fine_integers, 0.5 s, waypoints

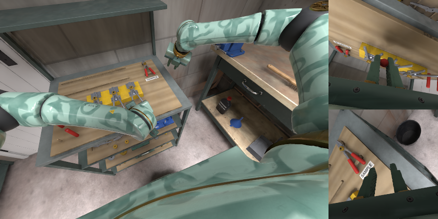R 630 -254 125, 50 3 -87, -52 -79 -33, 29. L 451 -2 88, 73 4 -69, -18 98 -13, 14. Base. Camera 156 -26 483, 52 -20 -83, -36 -93 0
62968,-25449,12537,-27121,9087,-7078,2890,45064,-244,8774,-2759,23104,-636,1365,0,0,0

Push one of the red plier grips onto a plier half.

62969,-25440,12535,-27116,9082,-7080,2890,44690,-6220,6460,-4047,20424,-1080,0,-4,-12,1
